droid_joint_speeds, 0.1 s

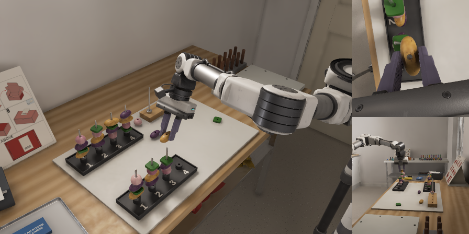R joints -73 109 95 114 -84 -91 57, 682 216 998, 6 42 -91, 99 -13 0, 24. Torso joints 671. Base. Camera 304 924 1643, 36 -73 -58, -88 -47 5

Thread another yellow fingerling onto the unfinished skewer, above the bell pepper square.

[-0.27, 0.03, -0.06, 0.09, 0.06, 0.12, 0.39, 0.80, -0.002, 0.000, 0.000, 0.00]
